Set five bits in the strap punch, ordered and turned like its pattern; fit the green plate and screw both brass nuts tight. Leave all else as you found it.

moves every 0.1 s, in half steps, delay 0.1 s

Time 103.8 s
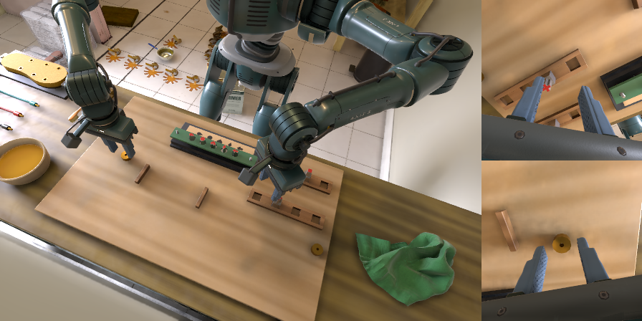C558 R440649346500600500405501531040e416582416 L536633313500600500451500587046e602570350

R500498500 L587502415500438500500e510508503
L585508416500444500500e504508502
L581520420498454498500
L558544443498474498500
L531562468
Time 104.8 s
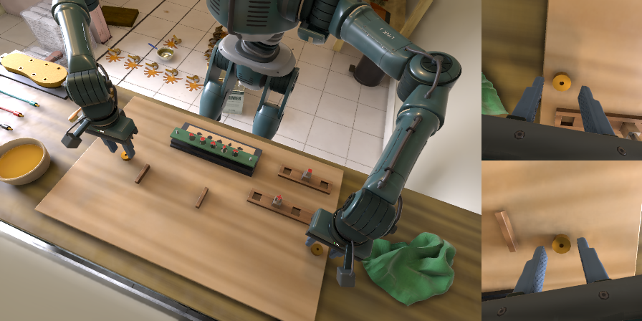C558 R440649346500600500405501531040e416582416 L564647286499600500410499545046e602578349

hold
R502512502 L500512502
R502524504502500502500 L500526502500502498500
R502530504 L502530502
R502524500 L500526500
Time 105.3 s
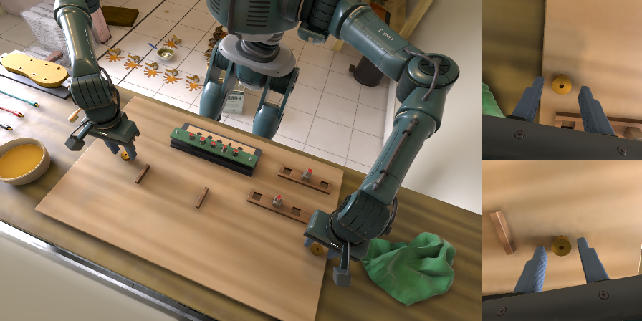C558 R441652346500600500405500531040e416583416 L564650286500600500411500545046e602579349

R500514500 L500514500
L498504500498500500500
hold
hold
R500500500500498500480 L502500500500500500474
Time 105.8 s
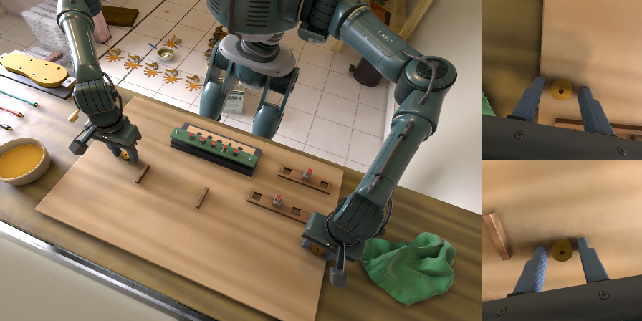C558 R441655346500600501405500531040e417585415 L564653287500600499411501545046e602580349

hold
hold
hold
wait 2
R500498500500500500493 L500498500500500500493
R500482500500500500504 L500482500500500500504
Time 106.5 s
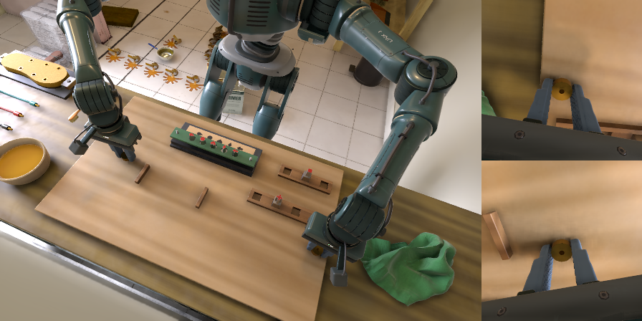C558 R441655346500600501405500530025e417585415 L564653286500600499411501545025e602580349

R500462500 L498460502
R504432504500498500500 L493430507500496500500e504466504
R517414510500490500500 L486410518500486500500
R549426523500464500500 L464426551500458500500
R583454537500436500500 L441458581502428500500
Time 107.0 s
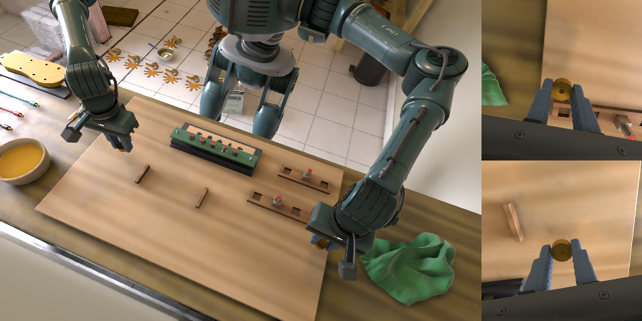C558 R442642347500600500404500527024e416579416 L562639288500600499409501541025e604574350

R598482543500424500500e511484491 L432486592502412500500
R598496545502424500500e516490486 L430496595500406500500
R585506538502436500500e520494484 L434502592500406502500
R574510532500446500500e518502484 L434502590500406502500e492486499
R555516524500462500500 L432500592500404502500e481480494
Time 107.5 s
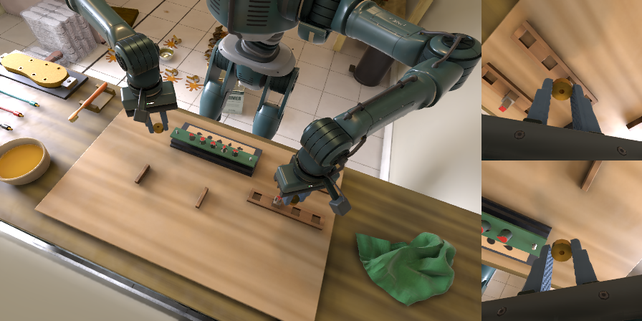C558 R466636357499600500406500465024e419574414 L545634312500600499406500466025e608570353

R532520514502482500500 L432500592500404502500e475482491
R513520507502494498500 L436506588500412502500e466484488
R504510502500498498500 L442510577500430500500
L455514562500450500500
L472520539500474502500
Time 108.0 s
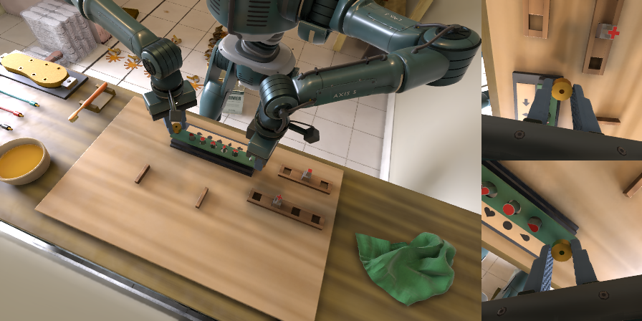C558 R474640360500600501415500448024e421576412 L528635336500600498459499409025e600565350

L486520518502490502500
L497512506
hold
hold
hold
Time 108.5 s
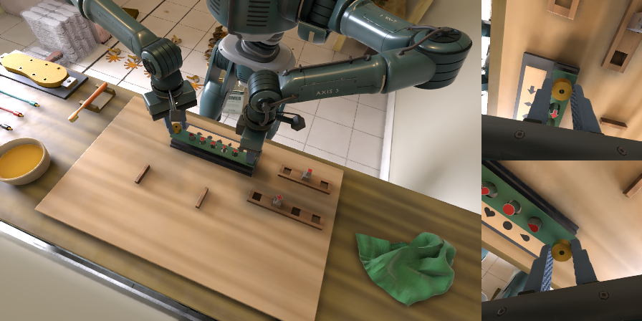C558 R474640360500600501414500448024e421576412 L524638341500600499470499405025e597566349

R500502500 L500500498
R500504500498500502500 L500504496498500500500
R500506498 L500506496
R500508498498500500500 L500510498
R500512500 L500512500
R500512500 L500512500
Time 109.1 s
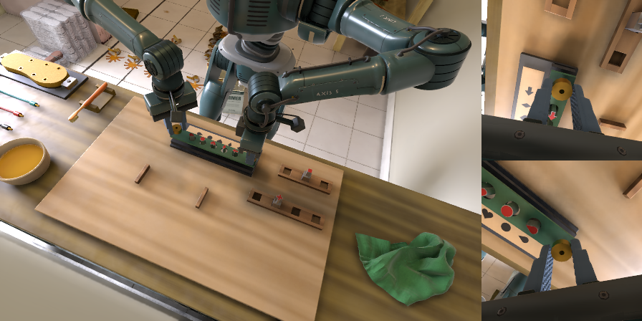C558 R474641360499600500415499448024e421577412 L524640341500600499470498405025e597566349

R500508500 L500508500
hold
hold
R500502500500548500500 L502502498500548500500
R500502500500598500500 L502502498500598500500e500504500
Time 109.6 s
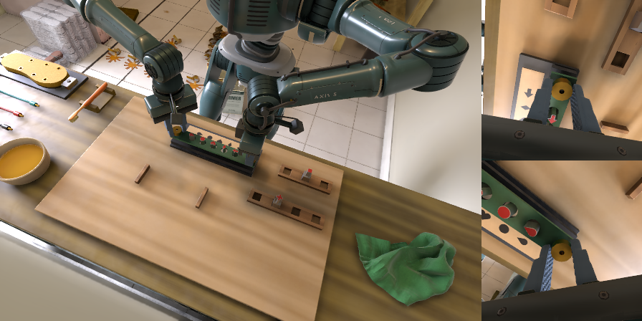C558 R474643360500600500414499448024e421578412 L524641341500600499470499405025e597567348

R500502500500618500500 L502502498500618500500
R500502500498618500500 L502502498500618500500e500504500
R500502500498618500500 L502502498500618500500
R500502500498618498500 L500502498500618498500e502500500
R500502500498618498500 L500502498500620498500
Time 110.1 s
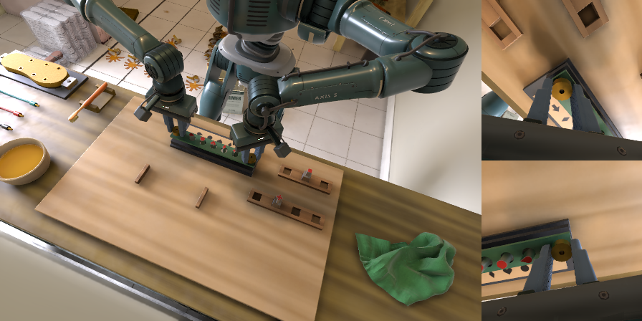C558 R474643360499600500411499545024e421577412 L524641341499600499403499474025e597568348

R500502500498618498500 L500502498500618500500
R502502500498618498500e500490500 L500502498500618498500e504504500
R502502500498618498500 L500502498498618498500
R502502500498618498500 L500502498498618498500e502500500
R500502500496618500500 L500502498498618498500
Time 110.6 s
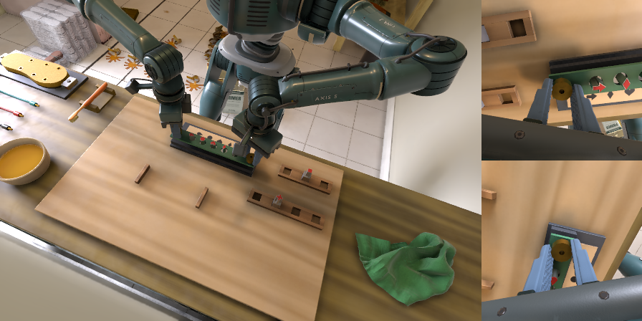C558 R474643360499600500500500600024e422576412 L524641341499600499433500575025e598570348

R500502500496618500500 L500502498498620498500
R500502500496618500500 L500502498498618498500e496502498
R500502500496618500500 L500502498498618498500
R500502498496618500500 L500502498498620498500
R500502498498618500500 L500502498498620500500e500502500
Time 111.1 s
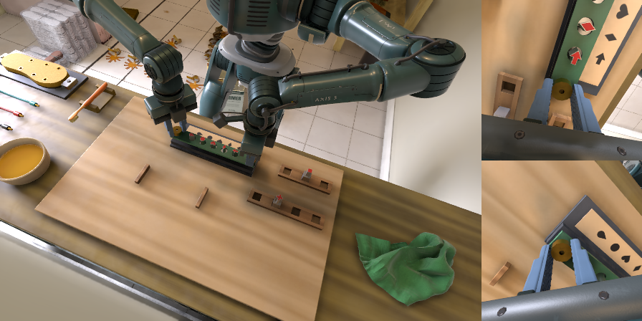C558 R474643360500600500589500546024e422574412 L524641341499600500536501593025e598570348

R500502498498620500500 L500502498498618500500
R500502498498620500500e504484500 L500502500498618498500
R500502498498618500500 L500502500498618500500
R500502500498620500500 L500502500498620500500e500500500
R500502498498620500500 L500502500498620500500
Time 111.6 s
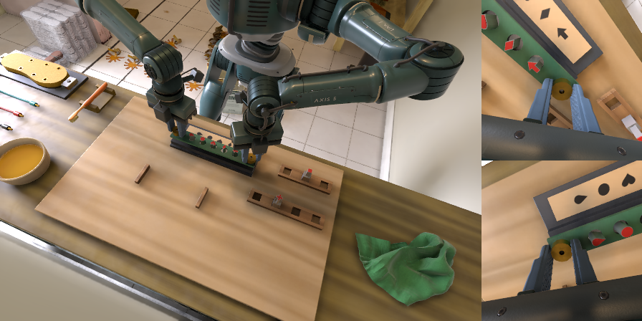C558 R474643360500600500581500442024e422572412 L524641341500600499599500510025e598572348

R500502498498618500500 L500502500498618500500
R500502498498618500500 L500502500498618500500e500502500
R500504500498618500500 L500502500498618500500
R500504500498610500500 L500502500498612500500
R500504500498570500500 L500502500498570500500
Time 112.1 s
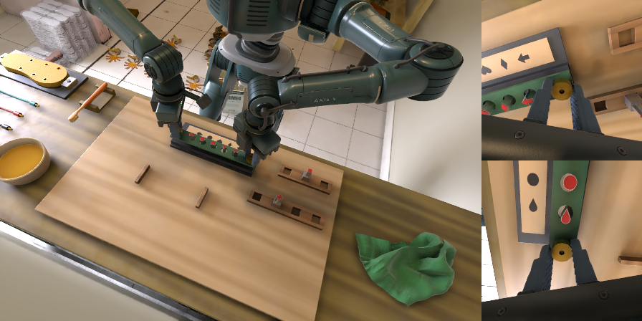C558 R474643360500600500485500401024e423569412 L524641341500600499554500416025e598572348

R500502500498526502500 L502502498498524500500
hold
L502502498498500500500
hold
R500500500500500500500 L500500500500500500500
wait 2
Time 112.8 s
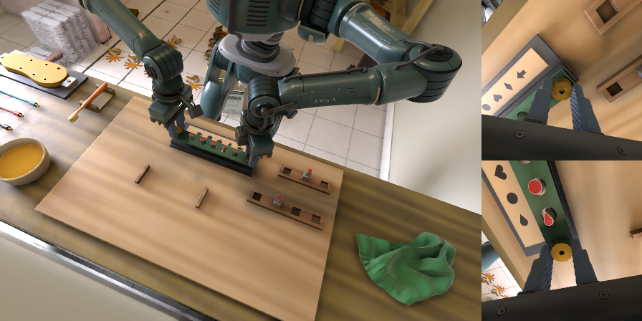C558 R474643360500600500454500411024e423568411 L524641341500600499525499403025e598573348

hold
R500502500498448502510 L502502500498450500510
R500502500498398502507 L502502500498400500507
R500502500500380502500 L500502500500380502500e498498500
R500502500500380502500 L500500500500380502500
R500500500500382500500 L500500500500380500500
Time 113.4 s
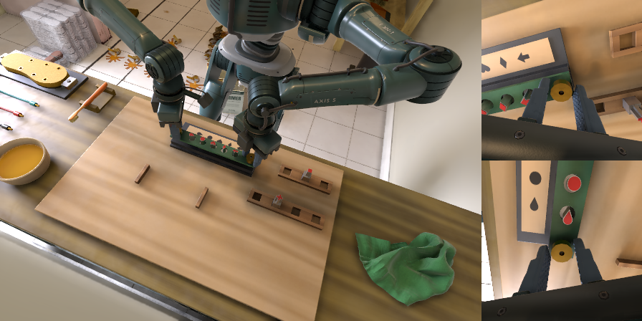C558 R474643360499600499512499401031e423570411 L524642341499600499574500433032e598573348

R500500500502380500500 L500500500500380500500e498494500
R500500500500380502500 L500500498500380500500
R500500500500380502500 L500500500500380500500
R500500500500382502500e500502500 L500500500500382500500e500494500
R500500500500380500500 L500500500500380500500
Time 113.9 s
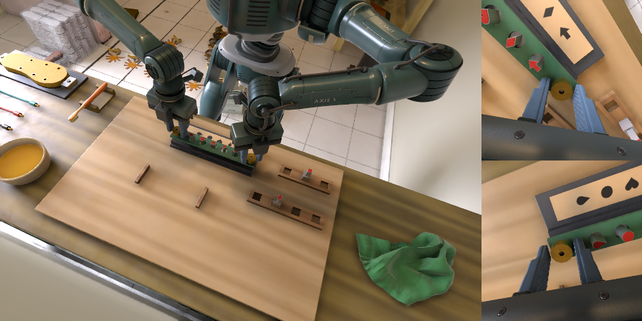C558 R474643360499600499594501466031e422573412 L524642340500600499593501537032e598573348

R500500500500380500500 L500500500500380500500
R500500500500380502500 L500500500500380502500e498498500
R500500500500380502500 L500500500498380502500
R502500500502380502500 L500500500500380500500
R500500500502380502500 L500502500500380500500e498494500
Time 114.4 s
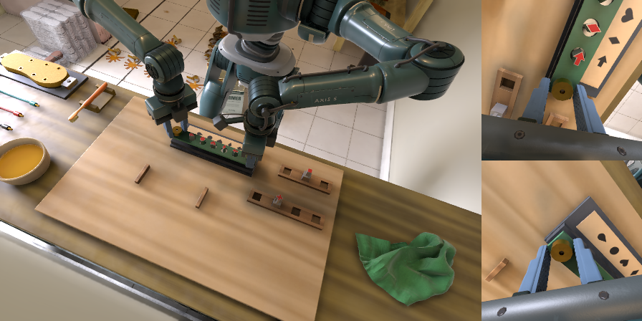C558 R474643360499600499572501569031e421575412 L524642340499600498508502600032e598571348

R500500500500380500500 L500500500500380502500
R500500500500382500500e500500500 L498498502500382502500
R500500500500380502500 L500500500500380500500
R500500500500380502500 L500502498500380500500e500492500
R500500500502380500500 L500500500500378502500
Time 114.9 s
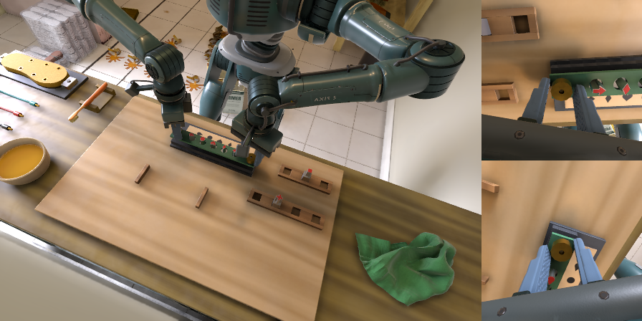C558 R474643360499600499470501595031e421576412 L524642341500600498414501551032e598571348

R500500500502380500500 L500498500500380502500
R500502500500380502500 L500500500500382500500e500496500
R500500500500380502500 L500500500500382500500
R500500500500380502500 L500500500500378502500e500492502
R500500500500380500500 L500502500500380502500
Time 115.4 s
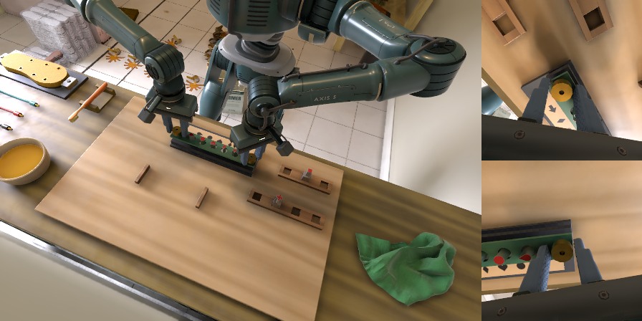C558 R474643360499600499401499514031e421578412 L524642340500600499416499446032e597570348

R500500500500388500500 L500500500500390500500
R500500500500430502500e500498500 L500500500500430500500
hold
R500500500500496500500 L500500500500496500500
hold
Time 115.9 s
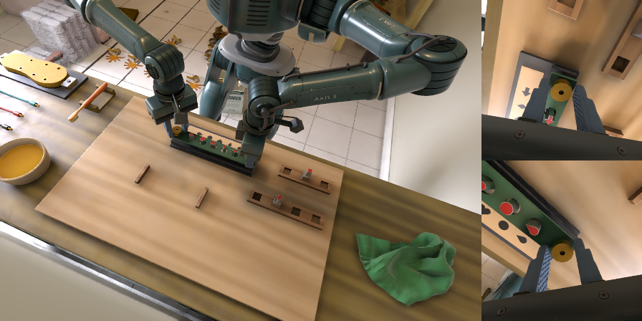C558 R474643360499600499418499442031e421578412 L524642340499600499477499403032e597569348

hold
R500500500500550500488 L500500500500550500488
R500500500500600500500 L500500500500600500500e500504500
R500500500500620498500 L500500500500620500500
R500500500500620498500e502492500 L500500500500620500500e500502500
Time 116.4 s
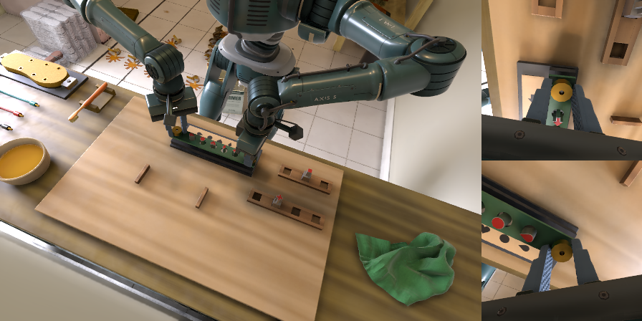C558 R474643360499600499403499474026e421578412 L524642341500600499445499417026e597569348

R502500500500618498500 L500500500500618498500
R502500500498620498493 L500500500500620498493
R502500500498620498500 L500500500500620498500e502502500
R502500500498620498504 L502500500500620498504
R502500500496620498500 L502500500500620498500e500498500
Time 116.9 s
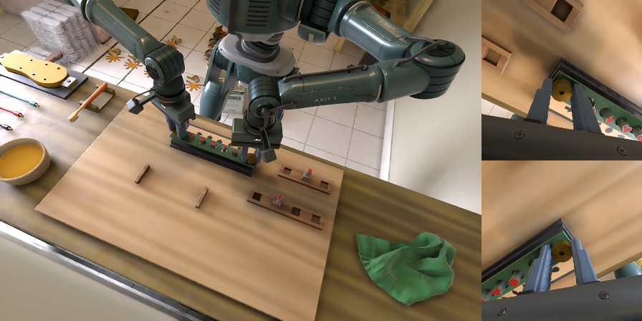C558 R474643360498600500434499575025e422577411 L524642340499600499401499513025e598571348

R502500500496620498500 L502500500500620498500
R502500500496620498500 L502500500498620498500
R502500500496618498500e496490504 L502500500498620498500e496504498
R500500500496620498500 L502500500498620498500
R500500500496618500500 L502500500498618498500e500498500
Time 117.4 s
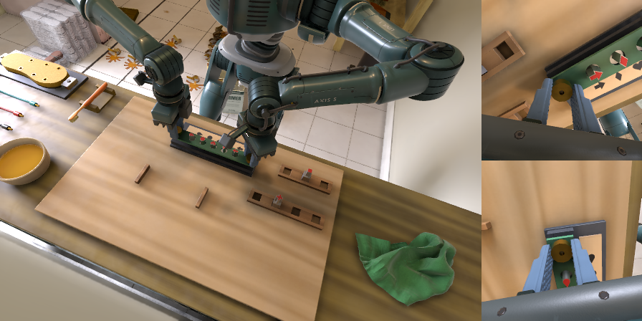C558 R474643360499600501539499592025e422575411 L524642341499600500469500595025e598572348

R500500500496618500500 L502500500498620498500
R500500500496620500500 L502500500498622498500
R500500500496622502500 L502500500498620498500e502500500
R500500500496620502500 L502502500498620500500
R500500500498618502500 L502502500498620500500e498498500
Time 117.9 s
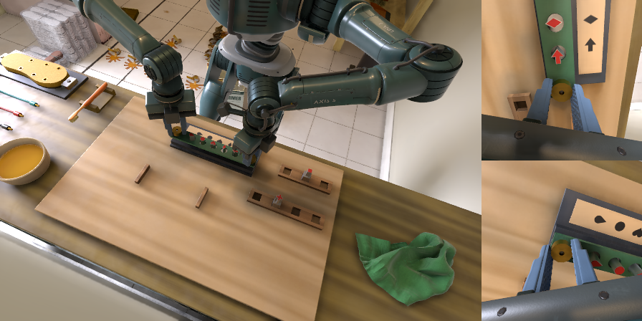C558 R474643360500600500600500506025e422574412 L524642341499600500571500570025e598572348

R500500500498620502500 L502502498498620500500
R500502500498620500500 L502502498498620500500
R500502500500618500500 L502502498498618500500e500502500
R500502500500622500500 L502502498498620500500
R500502500500622500500e508484497 L500502498498622500500
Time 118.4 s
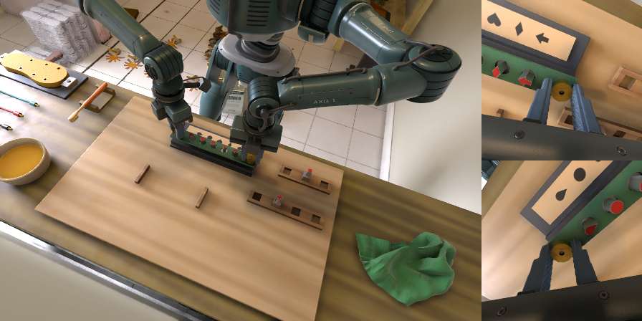C558 R474644360500600500550500414025e422572412 L524642341500600500595500468025e598573348

R500502500498620500500 L500502498498620500500
R500502500498614500500 L500502500498614500500e504498502
R500502500498570500500 L500502500498570500500
hold
hold
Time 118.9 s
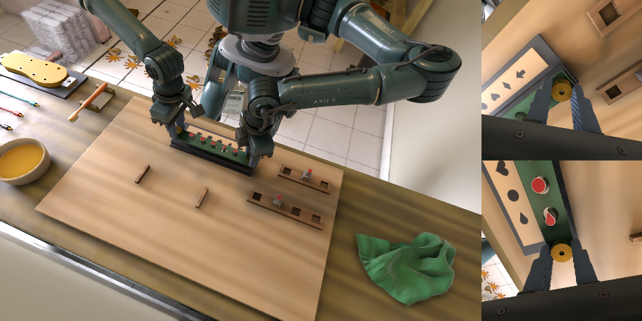C558 R474644360499600500457499410025e423569411 L524642341500600499526499404025e598573348

R500502500498500500500
hold
R500502500498492500510 L500502500498492500510
R500500500500450500507 L500502500498452502506
R500500500500404500500 L500500500498406502500
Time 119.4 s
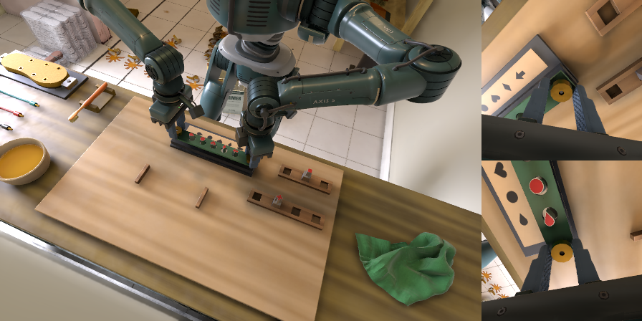C558 R474644360499600500461500408032e423569411 L524642341500600499531499405035e598573348

R500500498498384500500 L500498498500384502500e498496500
R500500500498380500500 L500498498500382500500
R500498500500382502500 L500500500500382500500
R500498500500382502500 L500500502500380500500e500496500
R500500500500380502500 L500500500500378502500
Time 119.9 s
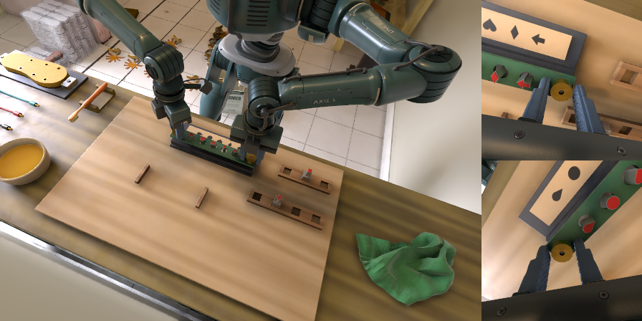C558 R474643360499600499562500421032e422572412 L525642341500600499598500481031e598573348

R500500500500378500500 L498500500500380502500
R500500500500380500500 L500500500500382500500e498494500
R500500500500382502500e500500500 L500500500500380500500
R500500500500380502500 L500500500500380500500
R502500500500380502500 L500500500500380500500
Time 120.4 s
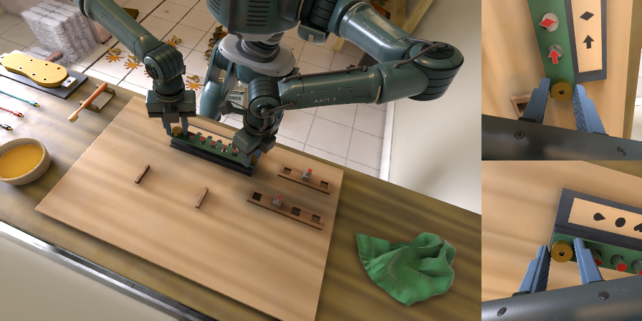C558 R474643360499600499598501522032e421574412 L524642341500600499559501580031e598572348

R500500500500382502500 L500500500500382502500e502496502
R500500500502380500500 L500500500500382502500
R500498500502380500500 L500498500500380500500
R500500500500382502500 L500500500500380500500e500494500
R500500500500380502500 L500500500500380500500
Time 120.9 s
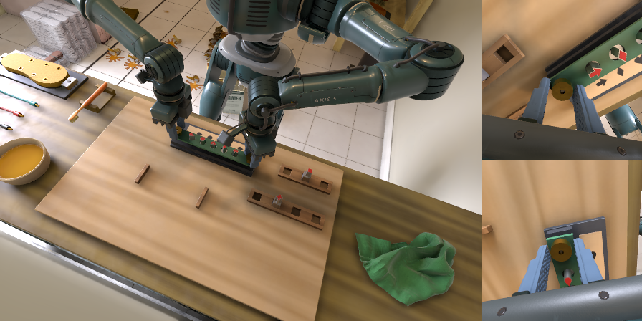C558 R474643360499600499524501597032e421576412 L524642340500600499455501589031e598571348

R500500500500380502500e500500500 L500500500500380502500
R500500500500380500500 L500500500500380502500
R500500500500380500500 L500500500500380500500e498494500
R500500500502382502500 L500500500500382500500
R500500500502380502500 L500498500500380502500
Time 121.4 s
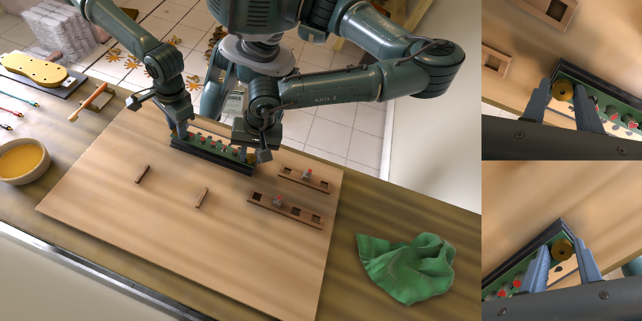C558 R474643360499600499424500565032e421577412 L524642341500600499400500499031e598570348

R500498500500380502500 L500500500500380502500e498496500
R500498500500380500500 L500500500500380500500
R500500500500380500500 L500500500500380500500e496492500
R500500500500388502500e500500500 L500500500500388502500
R500500500500430502500 L500500500500430502500
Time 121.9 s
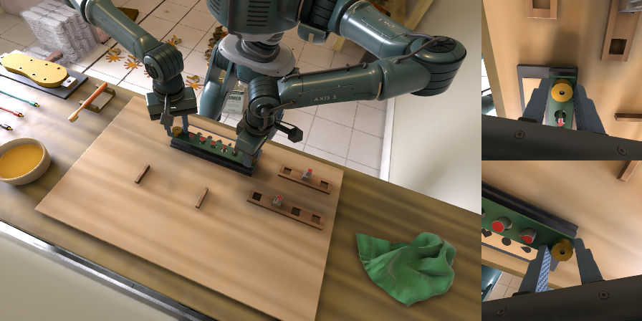C558 R474643360500600499408499461032e421578412 L525642340500600499456499410031e597569348

L500500500500472500500
R500502500500496500500
hold
R500500500
R500500500500508500488 L500500500500510500489
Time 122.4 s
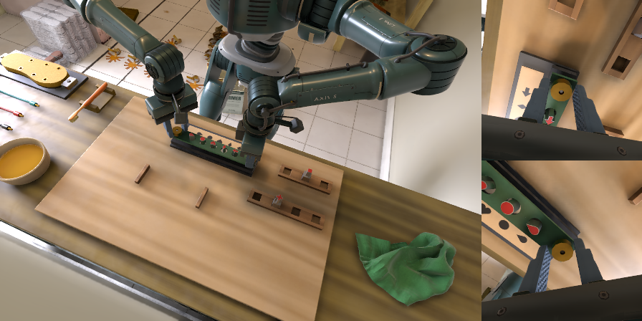C558 R474643360499600499419499442032e421578412 L524642340500600499477499403031e597569348

R500500500500550500500 L500500500500550500500
R500500500500594498500 L500500500500594500500
R500500500500614498500 L500500500500614500500e500502500
R500500502500618498500e502488500 L500500500500618498500
R500500502500620498493 L500500500500620498493
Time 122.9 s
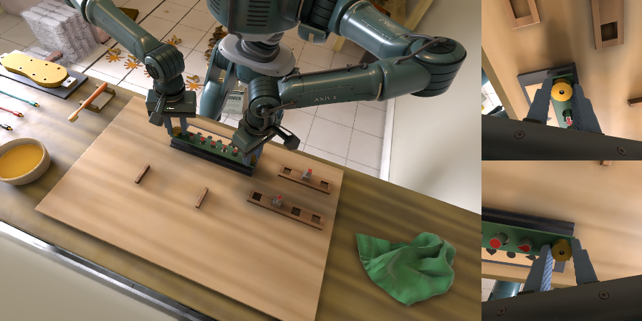C558 R474643360499600499400499507025e421578412 L524642341499600499420499440025e597569348

R502500502500620498500 L502500500500620498500e502502500
R502500500498620496504 L502500500500620498500
R502500500498620496500 L502500500500620498504
R502500500496618498500 L500500500498618498500e502500500
R502500500496620498500 L500500500498620498500
